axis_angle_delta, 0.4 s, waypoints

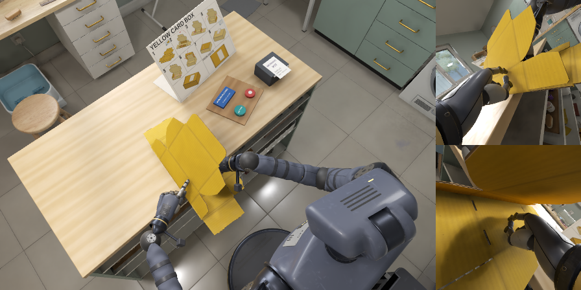R 514 8 855, 18 15 -97, 77 59 23, 0, tips 33 78 94, 28 110 121, 6 40 64, -10 37 58, -22 37 54. L 518 164 872, 30 -55 -78, -38 68 -63, 0, tips 33 -78 95, 29 -118 118, 6 -40 64, -10 -38 59, -22 -37 55. Base. Camera 159 260 2025, 34 -28 -90, -66 -75 -1

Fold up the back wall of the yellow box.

right position: -0.4 -0.2 -1.4; rotation: -0.68 0.66 0.32 3.9; thumb: 0.0 0.1 0.0; index: 0.0 -2.2 0.5; middle: 0.0 0.0 0.0; ring: 0.0 0.0 0.0; little: 0.0 0.0 0.0
left position: -0.2 5.7 0.1; rotation: 0.71 -0.24 0.66 0.1; thumb: 0.0 0.0 0.1; index: 0.1 0.0 0.0; middle: 0.0 0.0 0.0; ring: 0.0 0.0 0.1; little: 0.0 0.0 0.0
base: 0.0 0.0 0.0
